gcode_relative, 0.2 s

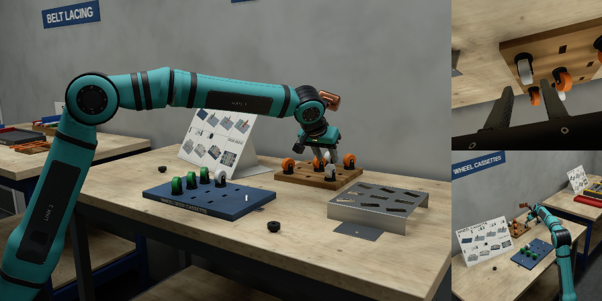R 949 -173 99, 56 23 -79, -37 93 0, 40. Camera 89 -1094 420, 47 85 -23, 87 -49 -4

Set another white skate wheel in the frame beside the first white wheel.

G91 G1 X9.0 Y4.8 Z-11.6 A-0.3 B0.0 C0.0 S39.9
